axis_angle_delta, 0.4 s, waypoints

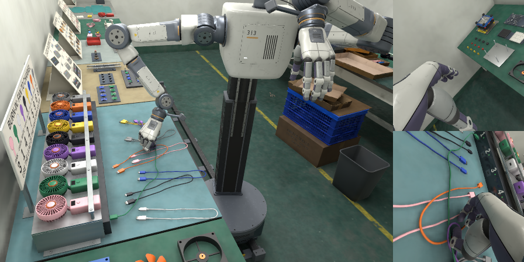R 211 -446 2, -8 -19 -98, 93 -37 0, 4, tips 17 33 106, 18 60 108, 6 44 74, -10 40 66, -21 39 60. L 607 -15 497, 0 0 -100, -100 0 0, 96, tips 15 12 123, 21 -106 124, 4 -106 125, -13 -107 122, -28 -104 102. Base. Camera 1285 -321 791, -84 6 -54, 4 100 5

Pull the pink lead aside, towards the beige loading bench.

right position: 0.0 0.0 -0.1; gripper: 0.0; thumb: 0.0 0.5 0.0; index: 0.1 -0.8 0.0; middle: 0.1 0.0 0.0; ring: 0.0 0.0 0.0; little: 0.0 -0.1 0.0
left position: 0.0 0.0 0.0
base: 0.0 0.0 0.0
